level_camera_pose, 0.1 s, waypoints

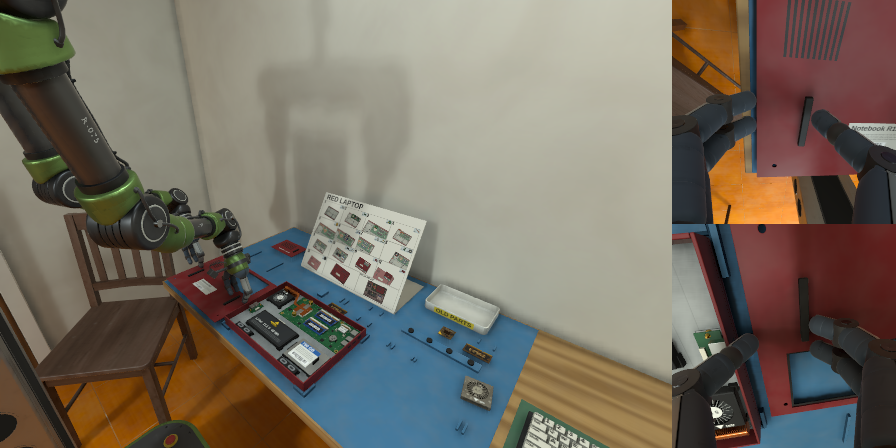R -308 609 813, -8 99 7, -74 -10 66, 42, tips 0 -30 145, 12 29 147, -12 29 146. L -521 608 1010, 7 99 -7, 74 -10 -67, 46, tips 0 32 146, 12 -31 147, -12 -31 146. Base. Camera 652, 0 41 91, 100 0 0
R423652453492599507426490566042t500500500i500500500m500500500 L370652502507599493574490433046t500500500i500500500m500500500 B500500500

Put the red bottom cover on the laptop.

Rt500499500
